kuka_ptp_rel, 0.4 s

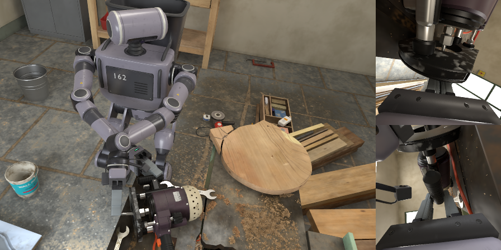R joints 82 -17 -91 39 -106 -5 99, 617 254 60, 55 84 1, 1 0 -100, 29. L joints 91 0 -71 27 -148 58 147, 780 172 69, 81 23 -54, 48 25 84, 6. Torso joints 205. Camera 1212 387 830, -75 -7 -65, -17 98 10

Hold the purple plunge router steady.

R: GRIP(0.0)
L: PTP_REL {A1 -0.01, A2 0.33, A3 0.11, A4 0.32, A5 0.01, A6 0.07, A7 -0.14}
L: GRIP(0.0)
